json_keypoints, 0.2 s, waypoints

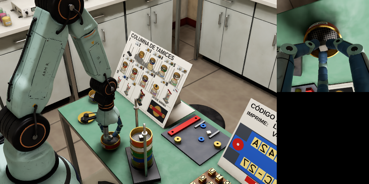R 299 38 50, 0 0 -100, 72 70 0, 16, tips 0 -15 146, 13 7 147, -15 9 147. Base. Camera -131 -763 922, 47 65 -59, 79 -61 -4
{"arm": {"points": [299.1, 37.8, 169.8, 286.2, 25.5, 49.8, 311.7, 50.3, 49.8], "thumb": [0.0, -15.3, 146.2], "index": [13.1, 7.4, 146.5], "middle": [-14.7, 8.6, 146.7]}, "base": [0.0, 0.0, 0.000]}

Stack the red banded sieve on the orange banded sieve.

{"arm": {"points": [298.5, 38.5, 152.9, 291.1, 30.9, 32.9, 306.4, 45.3, 32.9], "thumb": [0.0, -14.2, 145.2], "index": [11.9, 6.4, 145.4], "middle": [-13.7, 7.5, 145.7]}, "base": [0.4, -0.2, 0.001]}
